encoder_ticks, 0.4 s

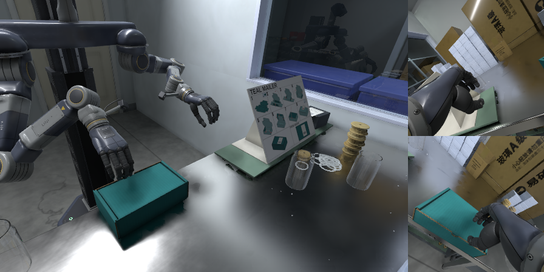R joints 24 40 -65 117 4 -97 46, 478 -59 860, 20 1 -98, 98 6 20, 38, tips 15 21 124, 21 74 125, 4 74 125, -13 76 121, -28 74 110. L joints 103 72 -111 132 -7 -38 75, 458 304 903, 62 4 -79, -79 -4 -62, 31, tips 15 -24 124, 21 -69 125, 4 -70 125, -13 -70 121, -28 -72 109. Torso joints 466. Base. Camera 1009 -255 1275, -62 61 -49, 68 73 5
2322,2508,1309,3380,2096,946,2573,38,15,21,124,21,74,125,4,74,125,-13,76,121,-28,74,110,3219,2867,784,3555,1974,1613,2899,31,15,-24,124,21,-69,125,4,-70,125,-13,-70,121,-28,-72,109,466,0,0,2048

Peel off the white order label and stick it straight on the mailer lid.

2348,2552,1368,3385,2204,944,2491,41,15,19,125,21,75,125,4,74,125,-13,75,121,-28,77,110,3253,2884,803,3516,1988,1683,2902,31,15,-24,124,21,-69,125,4,-70,125,-13,-70,121,-28,-72,109,466,0,0,2048
